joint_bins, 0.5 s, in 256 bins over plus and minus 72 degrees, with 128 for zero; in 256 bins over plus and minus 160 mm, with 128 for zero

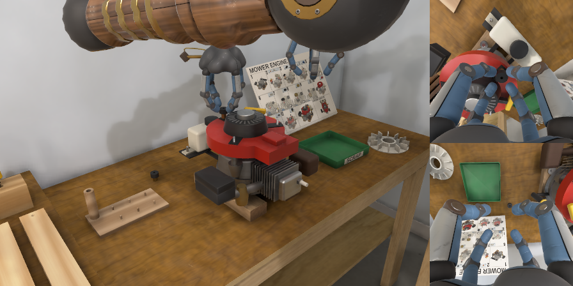R joints 53 104 -104 105 100 -73 -2, 674 -300 1052, 0 0 -100, 64 76 0, 65, tips 0 -42 178, 42 0 179, 0 42 179, -42 0 179. L joints 23 82 -91 90 82 -89 -105, 708 10 992, 0 0 -100, 99 13 0, 34, tips 0 27 179, 27 0 178, 0 -27 178, -27 0 179. Torso joints 377. Base. Camera -173 508 1373, 79 -41 -45, -48 -88 -4

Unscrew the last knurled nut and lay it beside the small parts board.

128 128 128 128 128 128 128 84 128 128 128 128 128 128 128 128 128 128 128 128 128 129 125 128 129 132 55 29 128 122 128 122 128 128 128 135 128 135 128 128 129 128 128 128
